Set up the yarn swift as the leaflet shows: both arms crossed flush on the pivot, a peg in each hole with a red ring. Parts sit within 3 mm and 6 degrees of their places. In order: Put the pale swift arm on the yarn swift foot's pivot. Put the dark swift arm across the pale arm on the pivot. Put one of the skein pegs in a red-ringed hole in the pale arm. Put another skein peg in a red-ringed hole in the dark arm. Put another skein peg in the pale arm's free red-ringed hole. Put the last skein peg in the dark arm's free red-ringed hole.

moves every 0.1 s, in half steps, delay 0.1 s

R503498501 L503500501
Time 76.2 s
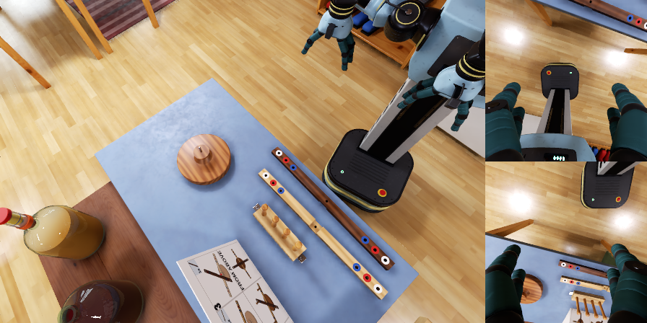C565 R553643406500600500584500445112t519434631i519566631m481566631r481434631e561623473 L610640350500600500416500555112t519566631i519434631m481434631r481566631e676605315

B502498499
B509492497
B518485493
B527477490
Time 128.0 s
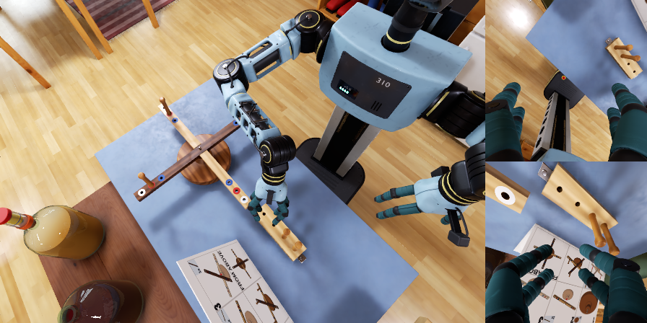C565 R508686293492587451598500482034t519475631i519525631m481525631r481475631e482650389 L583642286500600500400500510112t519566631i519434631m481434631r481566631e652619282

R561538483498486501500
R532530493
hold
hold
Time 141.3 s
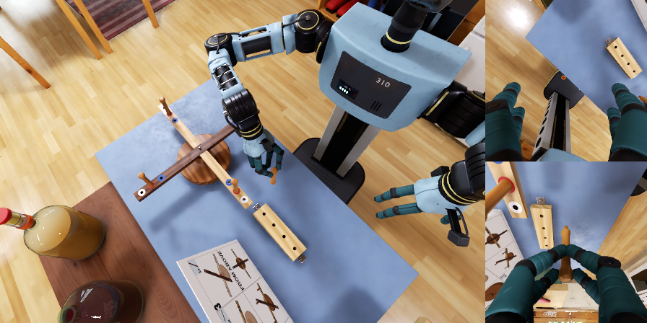C565 R508674330535586463572501570000t519496631i519506631m481515631r481484631e472648422 L583642286500600500400500510112t519566631i519434631m481434631r481566631e652620282

R456500627503492501500
R456502627503492501500
R456502627502492499500
R456502627502494499500
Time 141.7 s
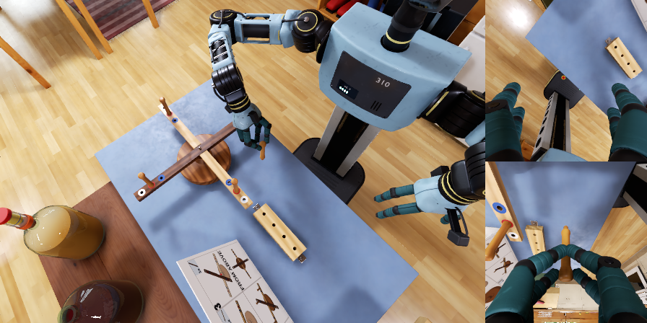C565 R500674352536586465569501572000t519496631i519506631m481515631r481484631e476644446 L583642287500600500400500510112t519566631i519434631m481434631r481566631e652620282

R458502626502494499500
R458502626502494499500
R457502624502494499500e580442585
R457502620502494499500e578454571
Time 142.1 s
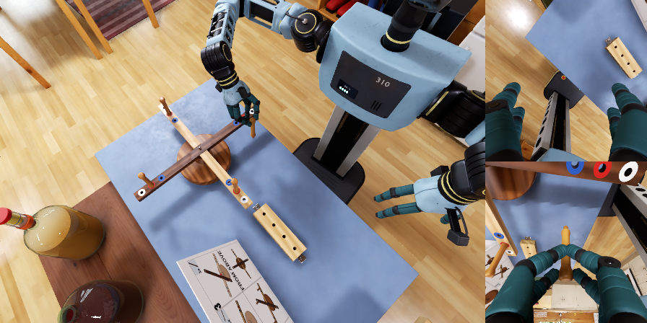C565 R492675374537586466567501575000t519496631i519506631m481515631r481484631e488633468 L583642287500600500400500510112t519566631i519434631m481434631r481566631e652620282

R460504609503494501500
R472512583
R484520553
R494516523502498499500
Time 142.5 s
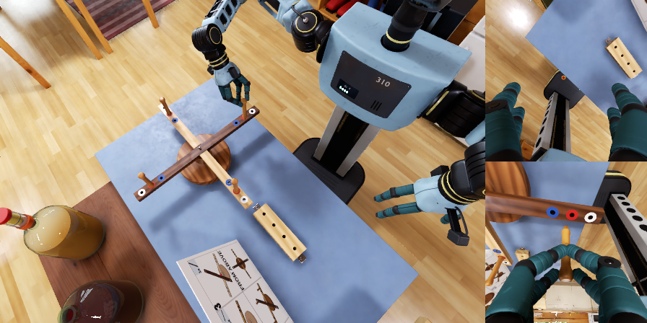C565 R485676393538586467564501576000t519496631i519506631m481515631r481484631e501626478 L583642287500600500400500510112t519566631i519434631m481434631r481566631e652620282

hold
R501502502
hold
hold
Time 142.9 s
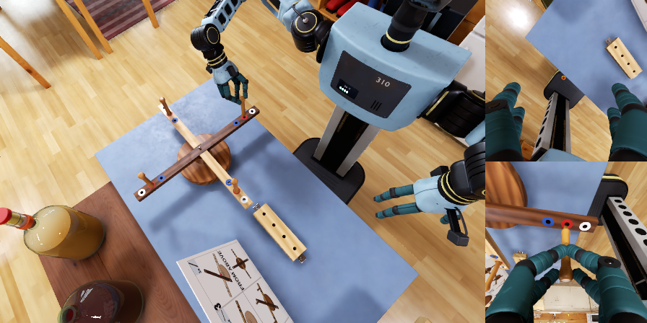C565 R484678396539586468564500577000t519496631i519506631m481515631r481484631e502625479 L583642287500600500400500510112t519566631i519434631m481434631r481566631e652620282

hold
hold
hold
R504498500
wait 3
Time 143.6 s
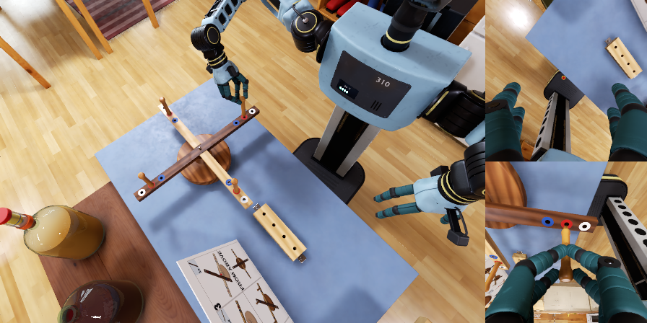C565 R484678396539587468564500577000t519496631i519506631m481515631r481484631e502625479 L583642287500600500400500510112t519566631i519434631m481434631r481566631e652620282

R501502502
R500504504
R501506506
R502508504
R503510501
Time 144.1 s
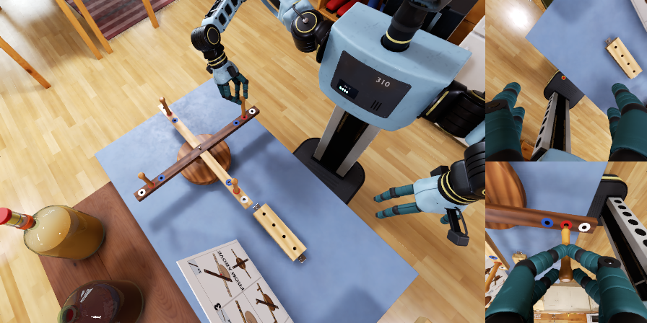C565 R484679397539587468564500577000t519496631i519506631m481515631r481484631e502625479 L583642287500600500400500510112t519566631i519434631m481434631r481566631e652620282

R503514501
R503518501
R501518502
R501514502
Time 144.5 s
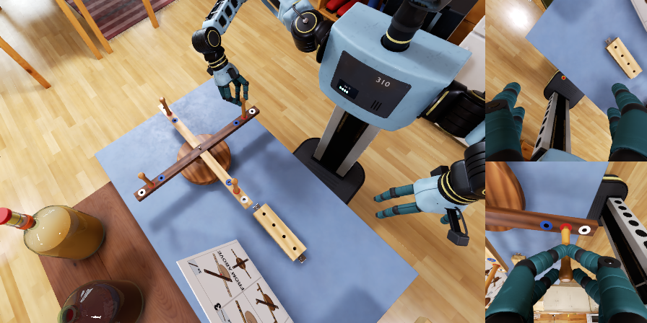C565 R484681397539586468564500577000t519496631i519506631m481515631r481484631e502625479 L583642287500600500400500510112t519566631i519434631m481434631r481566631e652620282

R500510500
hold
R503502501
hold
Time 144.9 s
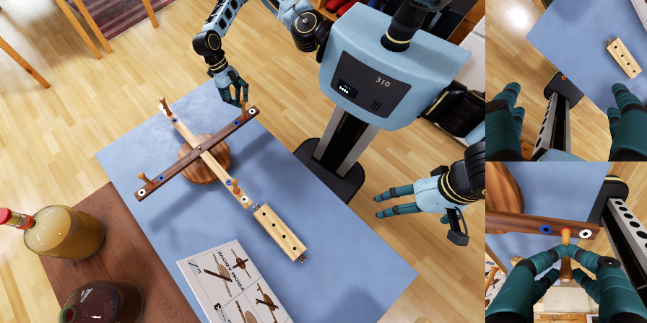C565 R484684397539587468564500577000t519496631i519506631m481515631r481484631e502625479 L583642287500600500400500510112t519566631i519434631m481434631r481566631e652620282

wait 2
Rm500485494
Rt500504497i500491495m500490496r500510496
Rt500492500i500505499m500499499r500502499
Rt500486500i500514500m500505500r500496500
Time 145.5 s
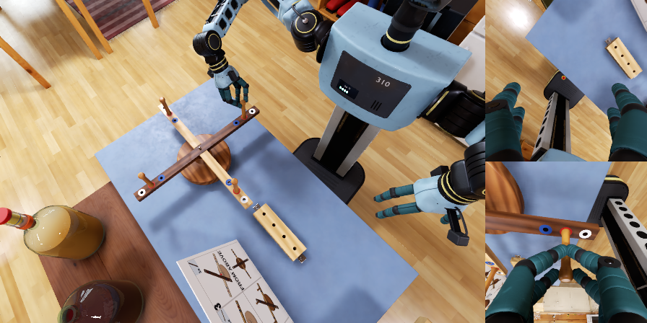C565 R484684397539587468564500577000t519495631i519506631m481515631r481483631e502625479 L583642287500600500400500510112t519566631i519434631m481434631r481566631e652620282

Rt500485501i500515501m500506500r500495500
Ri500512501m500506500r500495500
Rm500503500r500497500
Rm500501500r500499500
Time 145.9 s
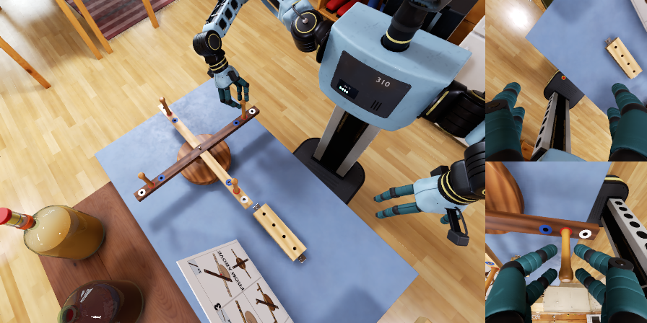C565 R484684397539587468564500577023t519480631i519519631m481521631r481479631e502625479 L583642287500600500400500510112t519566631i519434631m481434631r481566631e652620282

R503496501t500494500i500506500m500505500r500495500
R503480501t500490500i500510500m500509500r500491500
R505460502
R518432509
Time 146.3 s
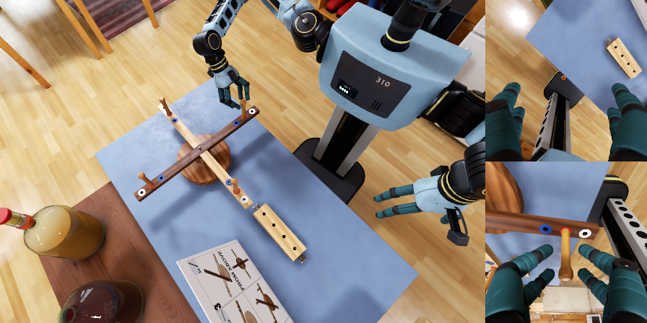C565 R484683397539587468564500577035t519474631i519525631m481526631r481475631e502625479 L583642287500600500400500510112t519566631i519434631m481434631r481566631e652620282

R538412519
R556404528
R565410532e554498529
R558430527e540512522
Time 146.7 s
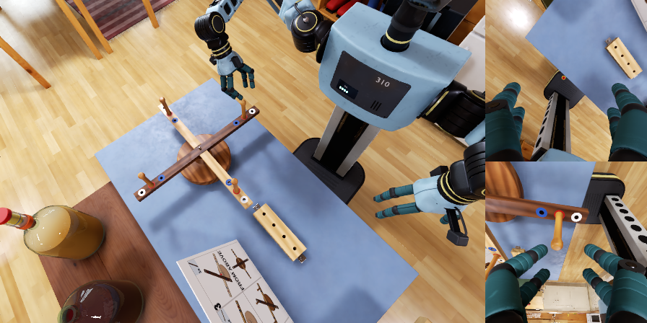C565 R489669399538587468564500577046t519469631i519531631m481531631r481469631e508623483 L583642287500600500400500510112t519566631i519434631m481434631r481566631e652620282

R544452521e526518516
R523474511
hold
R504496503
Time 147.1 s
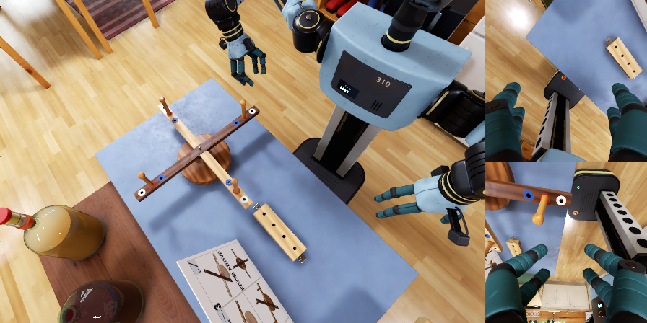C565 R497659403538587468564501577046t519469631i519531631m481531631r481469631e514625486 L583642287500600500400500510112t519566631i519434631m481434631r481566631e652620282

hold
hold
hold
hold
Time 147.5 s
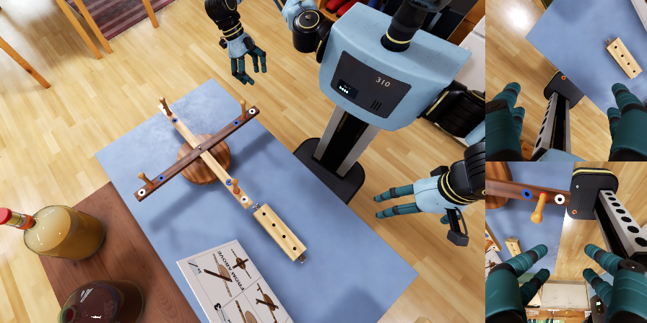C565 R498659403539587468564500577046t519469631i519531631m481531631r481469631e514625486 L583642287500600500400500510112t519566631i519434631m481434631r481566631e652620282

hold
hold
hold
hold
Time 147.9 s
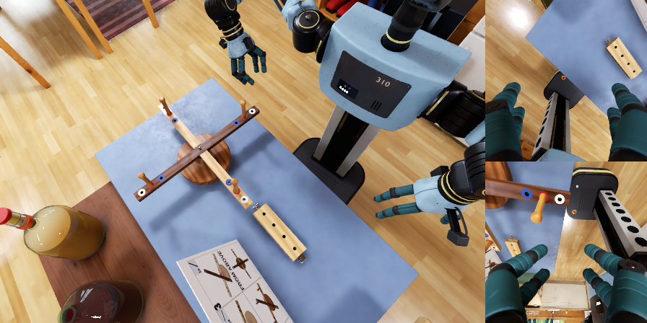C565 R498659403539587468564500577046t519469631i519531631m481531631r481469631e514625486 L583642287500600500400500510112t519566631i519434631m481434631r481566631e652620282

hold
hold
hold
hold
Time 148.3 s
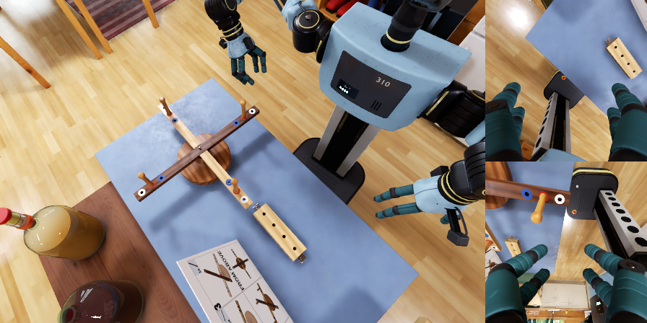C565 R498659403539587468564500577046t519469631i519531631m481531631r481469631e514625486 L583642287500600500400500510112t519566631i519434631m481434631r481566631e652620282

done
